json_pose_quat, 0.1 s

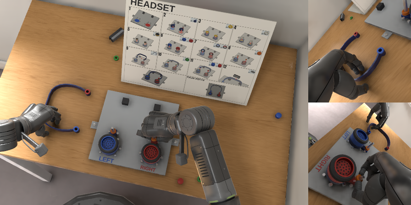R 397 -156 33, 0 0 -100, 0 100 0, 5, tips 18 32 106, 18 60 108, 7 44 64, -10 42 57, -22 41 52. L 370 171 16, -1 0 -100, -96 29 1, 30, tips 15 -24 125, 24 -70 125, 6 -69 126, -10 -40 66, -22 -39 59. Base. Camera 116 -204 1083, 35 6 -93, 21 -98 1
{"right": {"position": [0.397, -0.156, 0.033], "rotation": [0.002, 0.002, -1.000, -0.001], "gripper": 0.005, "thumb": [0.018, 0.032, 0.106], "index": [0.018, 0.060, 0.108], "middle": [0.007, 0.044, 0.064], "ring": [-0.010, 0.042, 0.057], "little": [-0.022, 0.041, 0.052]}, "left": {"position": [0.370, 0.171, 0.016], "rotation": [0.002, 0.597, -0.802, -0.002], "gripper": 0.030, "thumb": [0.015, -0.024, 0.125], "index": [0.024, -0.070, 0.125], "middle": [0.006, -0.069, 0.126], "ring": [-0.010, -0.040, 0.066], "little": [-0.022, -0.039, 0.059]}, "base": [0.000, 0.000, 0.000]}

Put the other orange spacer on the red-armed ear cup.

{"right": {"position": [0.398, -0.156, 0.027], "gripper": 0.000, "thumb": [0.018, 0.035, 0.105], "index": [0.019, 0.056, 0.106], "little": [-0.021, 0.041, 0.052]}, "left": {"index": [0.024, -0.069, 0.126], "little": [-0.021, -0.039, 0.059]}}
